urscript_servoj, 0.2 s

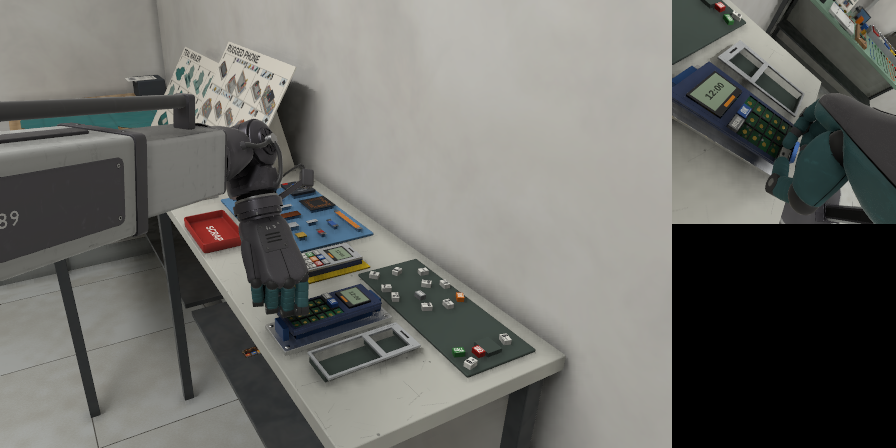R joints -22 80 125 -24 -100 130, 588 138 31, 4 9 -99, -30 -95 -10, 0, tips 18 33 104, 19 61 105, 6 36 85, -9 31 76, -18 32 68. Torso joints 698. Base. Camera 176 -379 479, 63 64 -43, 72 -70 1
servoj([-0.3924, 1.3941, 0.125, -0.4163, -1.7474, 2.2748])
rq_move(255)
set_thumb([0.018, 0.033, 0.104])
set_index([0.019, 0.061, 0.105])
set_middle([0.006, 0.036, 0.085])
set_ring([-0.009, 0.031, 0.076])
set_little([-0.018, 0.032, 0.068])
set_torso([0.698])
set_base([0.000, 0.000, 0.0000])

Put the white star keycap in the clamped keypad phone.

rq_move(247)
set_thumb([0.018, 0.030, 0.104])
set_index([0.018, 0.064, 0.106])
set_ring([-0.009, 0.031, 0.075])
set_little([-0.018, 0.032, 0.067])
set_base([0.000, 0.000, 0.0001])
